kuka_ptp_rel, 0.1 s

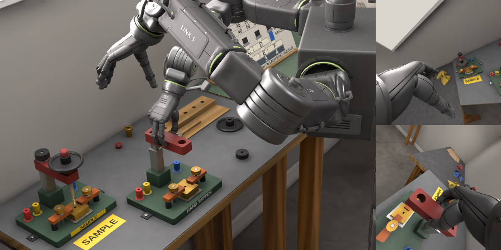R joints 93 27 -104 107 76 -43 19, 468 43 176, 2 -2 -100, 39 92 -1, 33, tips 13 16 105, 20 61 105, 6 61 105, -9 36 47, -19 36 42. L joints 165 67 -130 113 101 -81 40, 441 311 472, 0 0 -100, -100 0 0, 81, tips 13 10 103, 18 -89 104, 3 -90 105, -11 -90 102, -24 -88 86. Torso joints 797. Base. Camera 3 1350 1010, 26 -83 -50, -96 -26 -7

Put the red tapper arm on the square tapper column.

R: GRIP(17.5)
